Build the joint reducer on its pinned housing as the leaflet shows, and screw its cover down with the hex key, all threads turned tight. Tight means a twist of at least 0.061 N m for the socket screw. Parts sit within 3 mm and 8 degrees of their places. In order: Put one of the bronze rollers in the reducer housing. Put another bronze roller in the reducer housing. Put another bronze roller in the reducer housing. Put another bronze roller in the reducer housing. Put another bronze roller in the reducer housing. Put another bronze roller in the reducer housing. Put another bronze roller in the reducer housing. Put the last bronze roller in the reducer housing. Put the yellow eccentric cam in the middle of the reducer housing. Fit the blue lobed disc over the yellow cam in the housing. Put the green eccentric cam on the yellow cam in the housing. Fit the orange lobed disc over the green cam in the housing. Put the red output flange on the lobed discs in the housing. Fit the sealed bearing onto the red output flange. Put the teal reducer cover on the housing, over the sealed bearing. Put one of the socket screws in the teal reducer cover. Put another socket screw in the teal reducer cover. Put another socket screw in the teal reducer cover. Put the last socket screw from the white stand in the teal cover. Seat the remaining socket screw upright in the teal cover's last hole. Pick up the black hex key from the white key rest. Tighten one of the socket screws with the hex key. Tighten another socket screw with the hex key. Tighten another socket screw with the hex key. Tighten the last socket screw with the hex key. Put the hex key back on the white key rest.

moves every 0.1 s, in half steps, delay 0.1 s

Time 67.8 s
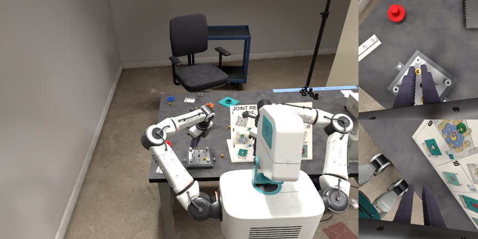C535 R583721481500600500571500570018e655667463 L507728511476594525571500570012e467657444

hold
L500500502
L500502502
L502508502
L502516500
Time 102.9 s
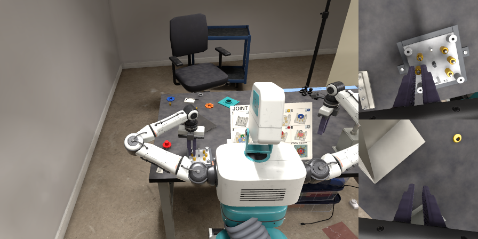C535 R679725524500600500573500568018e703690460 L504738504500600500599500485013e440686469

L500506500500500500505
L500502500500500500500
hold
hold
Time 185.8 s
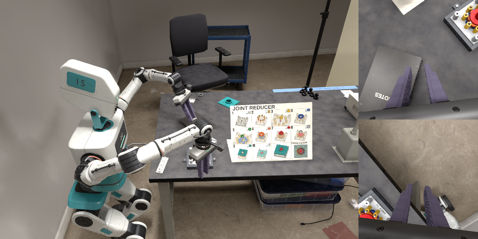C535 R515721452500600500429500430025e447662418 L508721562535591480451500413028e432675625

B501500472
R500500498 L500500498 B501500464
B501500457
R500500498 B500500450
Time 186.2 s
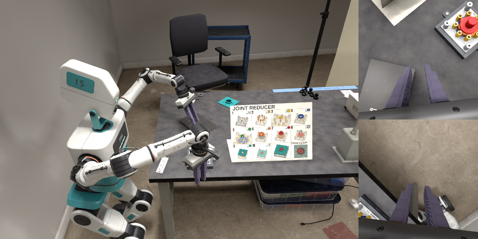C535 R510721438500600500423500437025e438662411 L513721549533591477443500418028e445675618

R498500498 B500500444
L500500498 B501500438
B502500433
B501500428
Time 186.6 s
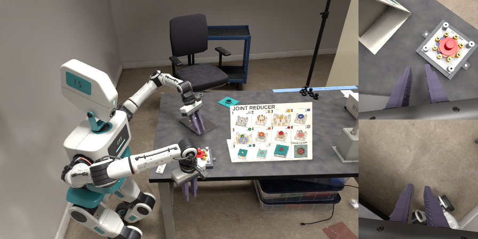C535 R496721416500600500412500452025e419662401 L519721523528591471429500430028e466675604

B501500425
B501500423
B501500421
B501500420
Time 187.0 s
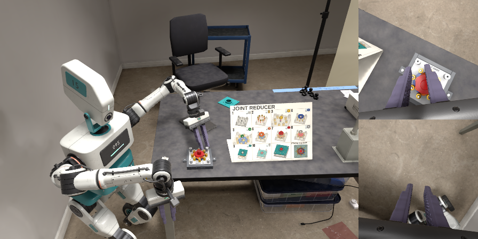C535 R472721391500600500404500474025e394662394 L520721490521592466415500448028e487675580

B502500420
B502500420
B501500422
R498500500 B501500425
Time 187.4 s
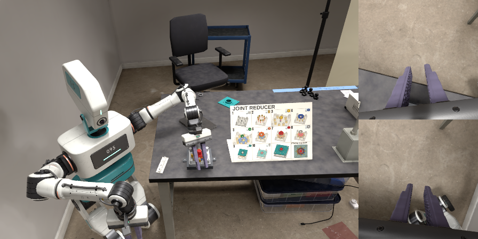C535 R441721371500600500400500498025e367662394 L513721455512592461404500471028e503675550

L500498500 B501500428
B501500432
B501499436
B501500442
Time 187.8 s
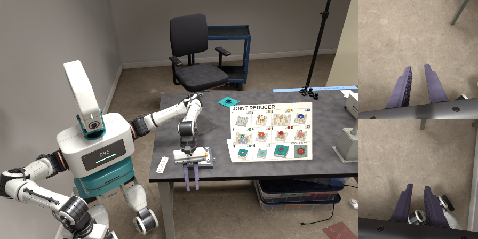C535 R411721360500600500402500520025e343662399 L499721426503592460400500493028e510675523

R502500500 B501500449
L502500502 B501500455
B501500462
B500500470
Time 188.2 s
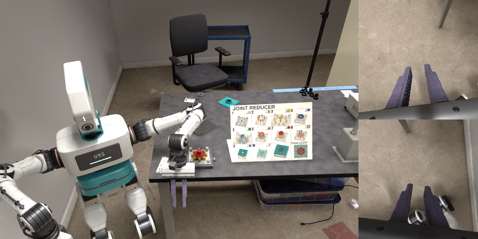C535 R389721357500600500406500535025e329662404 L486721409497592460400500508028e512675504

L500500502 B500500478
B500500486
R504500500 L502500502
B495500500
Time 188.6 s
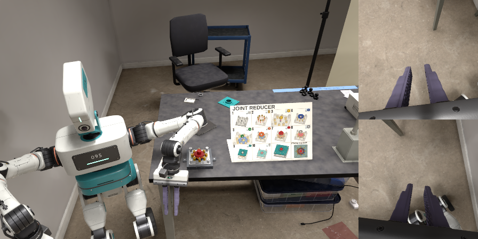C535 R380721356500600500409500541025e325662407 L480721403495591460401500514028e512675498

B486500503
B475500505
B465500506
B456500508
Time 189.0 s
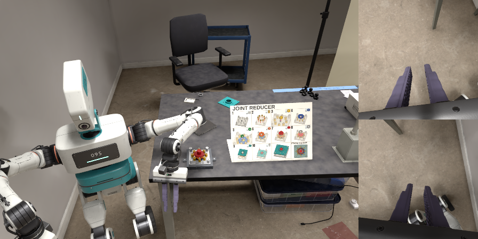C535 R380721364500600500408500540025e323662416 L479721411495591460401500513028e509675509

B449499509
B443499511
R498498500 B438499512
B435500512
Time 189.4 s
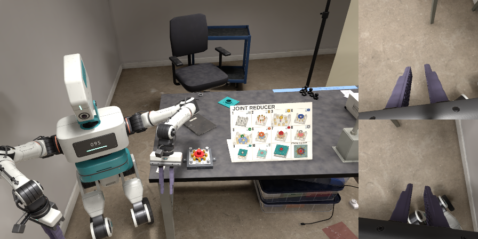C535 R375721386500600500407500537025e317662437 L473721436496591460400500510028e500675537

B435500512
B436499512
B438499512
B442499511
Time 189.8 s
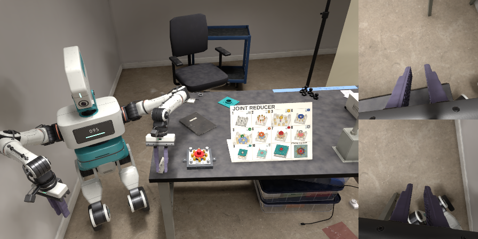C535 R370721413500600500406500533025e310662462 L466721467498591459400500506028e488675568

B449499509
B456500508
B464500507
B474500505
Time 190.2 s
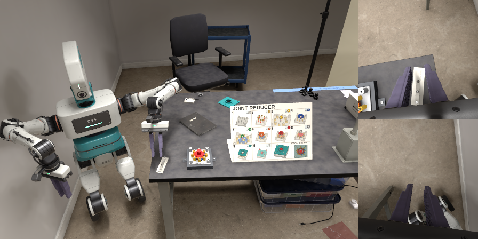C535 R364721433500600500405500530025e304662479 L459721491499591459400500503028e479675590

B485500503
B495500502
B502500509
B506500522
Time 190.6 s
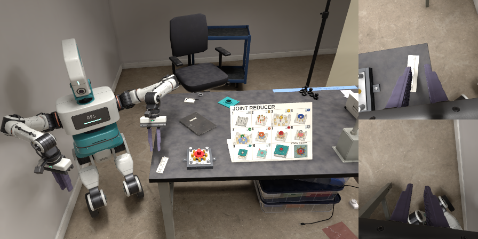C535 R364721439500600500404500529025e304662482 L457721497499591459400500502028e478675596

B508500536
R504500502 L502500502 B510501549
L502500502 B513501559
B515501566
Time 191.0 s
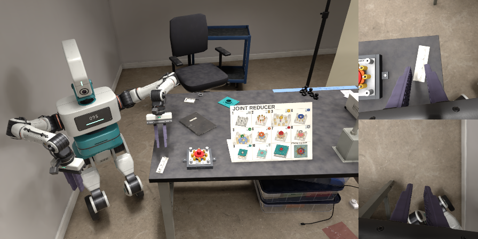C535 R384721438500600500402500517025e322662473 L470721508504591460401500490028e477675610

B515501570
R500500500 L500500502 B515501571
B515501569
B514501564
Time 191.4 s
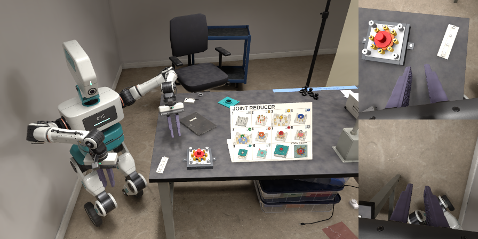C535 R419721444500600500400500496025e350662464 L487721531513591461405500468028e472676633

B513501555
B510500544
L500500498 B507500532
B504500518
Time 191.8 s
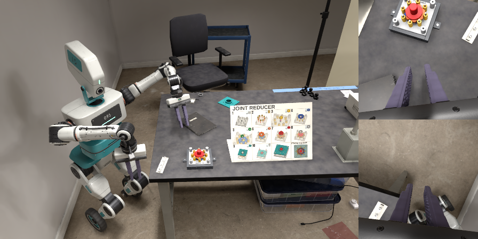C535 R443721453499600500402499480025e370662462 L497721549519591464411500454028e466676646

R498500498 L498500498
L498500496
hold
hold
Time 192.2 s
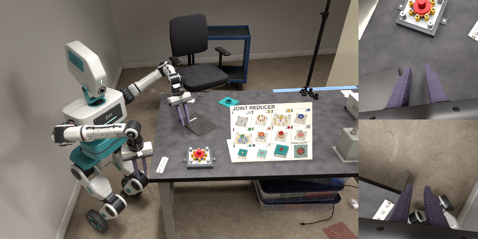C535 R445721454500600500402500478025e371662462 L497721551519591464412500452028e466675646

hold
L503502518502500500524
L509504539504500502500
L517508573506500504500
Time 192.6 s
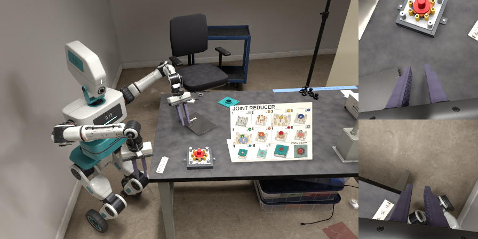C535 R445721454500600500402500478025e371662462 L498722554519592465412500452028e466677649

L525512599508500505500
L528514614508500505500
L528516620510500505500e472536558
L529516624512500505500e471532550
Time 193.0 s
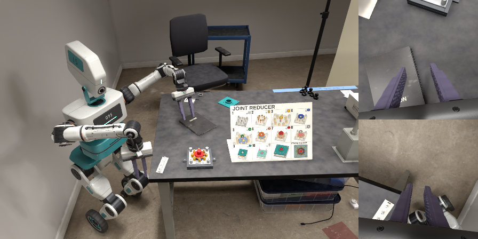C535 R445721454500600500402500478025e371662462 L503724576516594470412500452052e460685662

L529516624512498505500e475534542
L529516624512498505500
L531516624512500505500
L531516624513500507500
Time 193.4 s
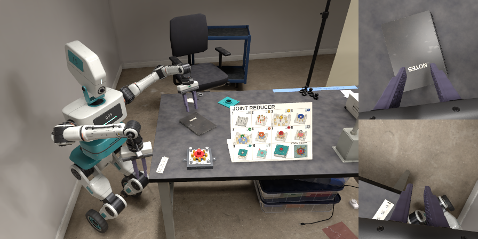C535 R445721454500600500402500478025e371662462 L509728603512597478412500452052e455693670

L529516624513498507500
L529514624512498505500
L531514624512500505500
L531514624512500505500
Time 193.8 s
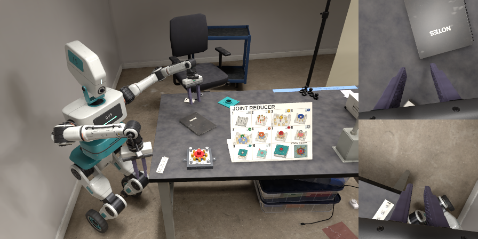C535 R445721454500600500402500478025e371662462 L516731631507599485413499451052e452698674

L531514624514500505500
L531514626514498505500
L531514624512498503500
L528516612512500503500e509480487
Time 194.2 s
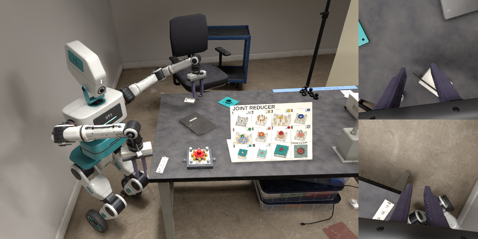C535 R445721454500600500402500478025e371662462 L522734659502600493413499451052e453697673

L525516597512500503500
L519512567
L511512537506500500500
L507506516
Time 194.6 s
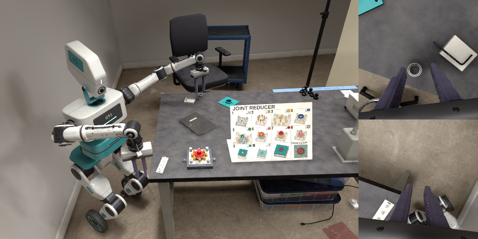C535 R445721454500600500402500478025e371662462 L526738677500600498413499451052e455694670

hold
hold
hold
hold
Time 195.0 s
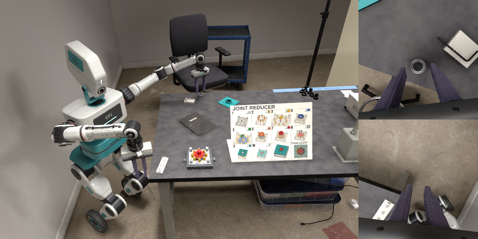C535 R445721454500600500402500478025e371662462 L526738678500600500413500451052e455694670

hold
hold
L502500498
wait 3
L500508500
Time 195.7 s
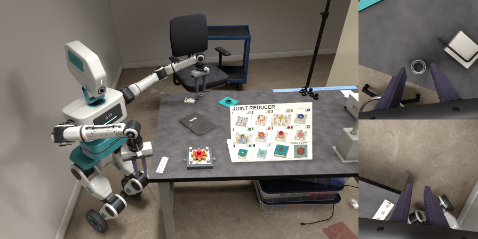C535 R445721454500600500402500478025e371662462 L527738677500600500413500451052e455694670

L500518500
L498528502
L498534502
L500526500
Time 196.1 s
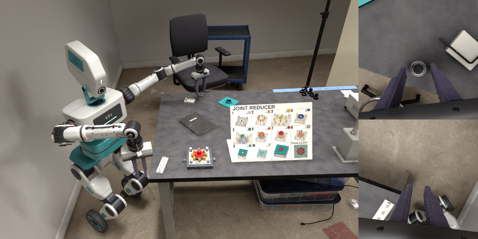C535 R445721454500600500402500478025e371662462 L526744678500600500413500451052e454696672

L500516500
hold
L500502500
L502500500500500500460
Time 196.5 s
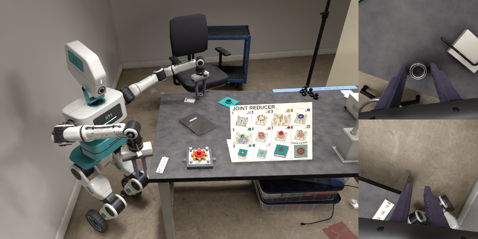C535 R445721454500600500402500478025e371662462 L526746678500600500413500451052e454697672

L500500500500500500460
L500500500500500500460
L500500500500500500460
L500500500500500500490
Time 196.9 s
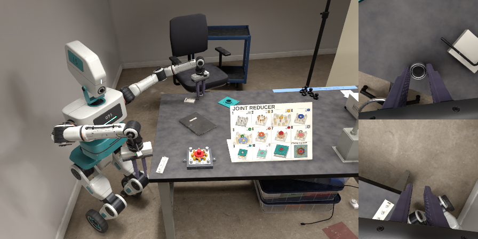C535 R445721454500600500402500478025e371662462 L526746678500600500413500451035e454697672

L500500500500500500490
L500500500500500500490
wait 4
L500488500
L500472498
L499454492
L497444482
